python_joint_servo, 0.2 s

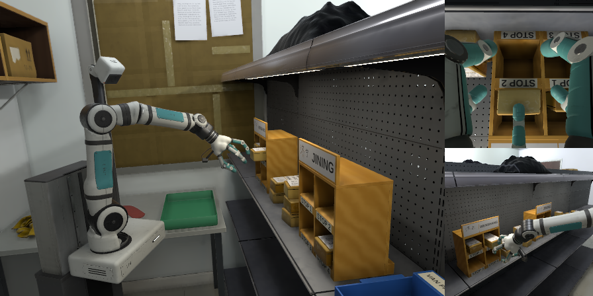R joints -58 -4 109 -35 41 17, 443 428 145, 63 29 -72, 28 78 57, 90, tips 0 -52 146, 50 -16 146, 31 44 147, -31 42 147, -51 -16 147. Torso joints 621. Base. Camera 786 -820 479, -31 93 -21, 95 31 -6
arm.servo_j([-1.005, -0.064, 1.897, -0.613, 0.717, 0.292])
arm.gripper.move(0.090)
arm.move_thumb(0.000, -0.052, 0.146)
arm.move_index(0.050, -0.016, 0.146)
arm.move_middle(0.031, 0.044, 0.147)
arm.move_ring(-0.031, 0.042, 0.147)
arm.move_little(-0.051, -0.016, 0.147)
torso.move(0.621)
base.move(0.000, 0.000, 0.000)

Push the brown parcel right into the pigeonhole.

arm.servo_j([-0.980, -0.014, 1.860, -0.602, 0.694, 0.269])
arm.move_thumb(0.000, -0.052, 0.147)
arm.move_middle(0.031, 0.043, 0.147)
arm.move_ring(-0.031, 0.042, 0.146)
arm.move_little(-0.051, -0.017, 0.147)
